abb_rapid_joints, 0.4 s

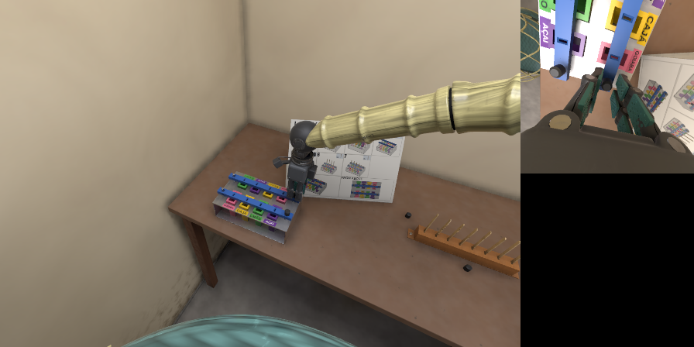R joints 108 9 55 98 106 57 -8, 689 121 137, 0 1 -100, 100 -6 0, 25. Torso joints 729. Base. Camera 126 30 780, 66 26 -71, 37 -93 0
MoveAbsJ [108.1,9.2,55.3,97.6,106.3,57.1,-8.5], vmax, fine, tool0;
g_MoveTo 24.6;
Set_torso [728.6];
Set_base [0.0,0.0,0.0];

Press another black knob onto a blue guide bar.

MoveAbsJ [109.5,10.2,56.2,98.2,107.5,58.4,-9.3], vmax, fine, tool0;
